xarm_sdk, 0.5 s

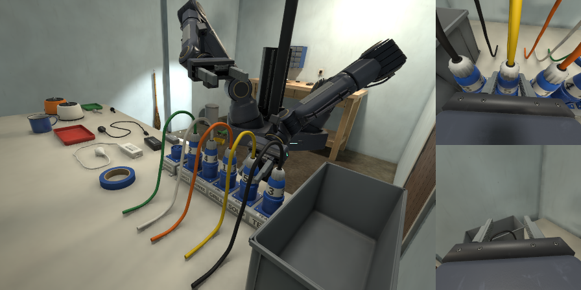R 551 -260 381, 88 47 -10, 47 -88 -6, 68. L 536 -181 124, 65 -56 -50, -66 -75 -1, 45. Camera 1033 -274 432, -91 0 -41, -3 100 6
right.set_servo_cartesian([551.4, -260.4, 380.9, -148.3, -83.0, -3.6])
right.set_gripper_position(523)
left.set_servo_cartesian([535.5, -180.9, 124.4, -178.7, -59.8, -42.3])
left.set_gripper_position(345)

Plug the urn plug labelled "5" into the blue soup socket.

right.set_servo_cartesian([551.0, -260.3, 380.6, -148.4, -83.1, -3.5])
left.set_servo_cartesian([535.1, -180.3, 125.4, -179.8, -59.9, -41.3])
left.set_gripper_position(477)
